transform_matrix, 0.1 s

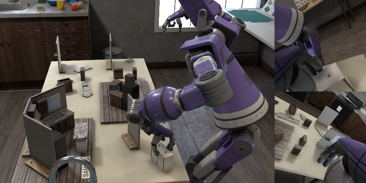R 346 -425 287, 0 0 -100, 99 17 0, 63, tips 15 7 124, 23 86 125, 6 85 125, -10 40 66. L 133 420 65, 0 0 -100, 67 75 0, 35, tips 15 -22 124, 24 -71 126, 6 -72 125, -10 -41 57. Base. Camera -148 1413 831, 33 -83 -44, -93 -37 1
right matrix: -0.170 0.985 0.002 0.346 0.985 0.170 -0.001 -0.425 -0.002 0.001 -1.000 0.287; gripper: 0.063; thumb: 0.015 0.007 0.124; index: 0.023 0.086 0.125; middle: 0.006 0.085 0.125; ring: -0.010 0.040 0.066
left matrix: -0.746 0.666 -0.002 0.133 0.666 0.746 -0.001 0.420 0.001 -0.002 -1.000 0.065; gripper: 0.035; thumb: 0.015 -0.022 0.124; index: 0.024 -0.071 0.126; middle: 0.006 -0.072 0.125; ring: -0.010 -0.041 0.057
base: 0.000 0.000 0.000

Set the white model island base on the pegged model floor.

right matrix: -0.170 0.985 0.002 0.346 0.985 0.170 -0.001 -0.426 -0.001 0.002 -1.000 0.287; gripper: 0.064; middle: 0.006 0.086 0.125; ring: -0.010 0.041 0.066
left matrix: -0.748 0.664 0.000 0.133 0.664 0.748 -0.003 0.420 -0.002 -0.002 -1.000 0.079; gripper: 0.020; thumb: 0.017 -0.043 0.119; index: 0.023 -0.060 0.123; middle: 0.006 -0.061 0.122; ring: -0.010 -0.041 0.056
